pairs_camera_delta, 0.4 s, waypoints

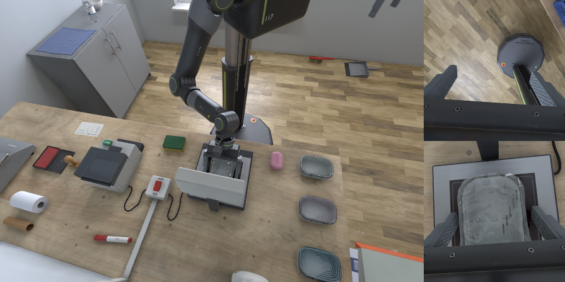R 34 120 753, -7 88 47, -97 -17 17, 110. L 613 -474 698, 6 52 85, -86 46 -23, 110. Camera 771, -6 -52 -85

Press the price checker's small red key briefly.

R: position x=-7 y=-70 z=-10 grip=-40 | L: position x=+1 y=+0 z=+0 rotation rx=-0.1 ry=+0.0 rz=+0.0
